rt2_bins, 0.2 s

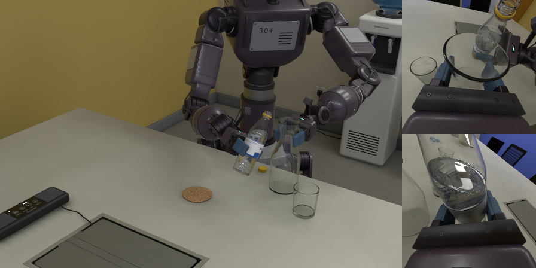R 793 -265 167, 93 34 -13, 36 -80 48, 57. L 761 -136 195, 55 -81 -17, -83 -56 1, 62. Camera 2257 -735 918, -89 19 -41, 20 98 2

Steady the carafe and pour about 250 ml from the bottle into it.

0 145 130 142 107 124 134 109 128 128 128 128 128 128 116
